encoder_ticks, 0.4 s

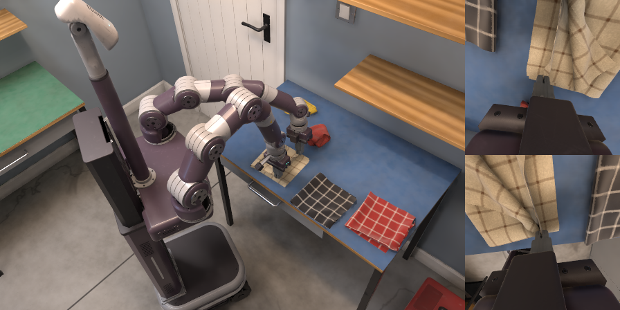R joints -17 35 27 97 -5 17 -3, 437 -83 809, 6 -1 -100, 41 -91 3, 2. L joints -19 63 20 43 10 52 -141, 576 -16 807, -1 -14 -99, -45 88 -12, 1. Torso joints 677. Base. Camera -21 -922 2066, 20 62 -76, 91 -41 -9
1859,2449,2353,3156,1993,2243,2011,2,1836,2761,2278,2534,2162,2645,447,1,677,0,0,2048

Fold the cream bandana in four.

1871,2481,2364,3136,1982,2218,2010,1,1830,2807,2266,2503,2162,2634,448,2,677,0,0,2048
